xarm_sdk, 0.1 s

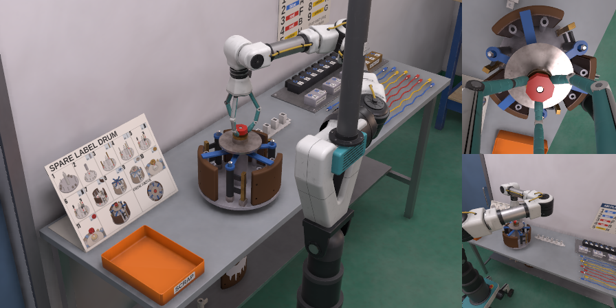R 471 -190 255, -2 -1 -100, -98 22 2, 38, tips 0 -25 199, 24 14 199, -21 11 199. Base. Camera -716 1335 1463, 52 -65 -56, -78 -63 1
arm.set_servo_cartesian([471.3, -189.6, 255.4, 178.8, -0.8, -102.4])
arm.set_gripper_position(187)
arm.move_thumb(0.0, -25.5, 198.8)
arm.move_index(24.0, 13.7, 199.0)
arm.move_middle(-20.8, 11.5, 198.7)
base.move(0.0, 0.0, 0.0)

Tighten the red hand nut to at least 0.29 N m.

arm.set_servo_cartesian([469.7, -190.5, 256.1, 179.4, -1.6, -137.4])
arm.set_gripper_position(114)
arm.move_thumb(0.0, 9.6, 185.8)
arm.move_index(-16.0, -9.5, 180.4)
arm.move_middle(18.2, -9.8, 180.5)
base.move(0.0, 0.1, 0.0)
